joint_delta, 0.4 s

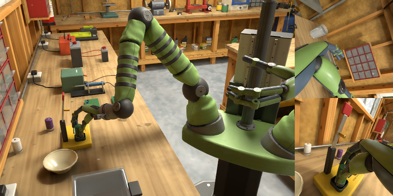R joints 44 18 28 130 72 -83 -16, 464 -593 75, 22 -49 -84, -25 -86 44, 33, tips 14 19 147, 23 67 144, 6 67 144. L joints -18 -6 -2 123 92 31 -15, 508 15 452, 2 -100 6, -96 0 27, 118, tips 15 27 141, 23 -110 144, 6 -110 144. Torso joints 423. Camera 1118 104 680, -78 -44 -45, -49 87 -1

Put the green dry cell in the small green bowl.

R498477505499515508481485t501509501i499494499m500496499
